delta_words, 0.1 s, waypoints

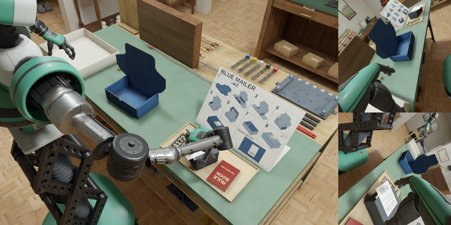R 120 865 666, 21 95 25, -77 0 64, 96, tips 15 -13 123, 24 106 124, 6 106 126, -10 40 66, -21 39 59. L -554 806 1215, 0 100 0, -100 0 4, 96, tips 15 12 123, 24 -106 124, 6 -106 125, -10 -40 66, -22 -39 60. Base. Camera 1847, 0 71 71, 100 0 0

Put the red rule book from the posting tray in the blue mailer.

R right 1 down 1 near 1 tipaway 0t500500500i499500500m500500500r500500501l499500501 L right 1 near 1 tipaway 0t500500500i500500500m500500500r500500501l500500500 B512477500
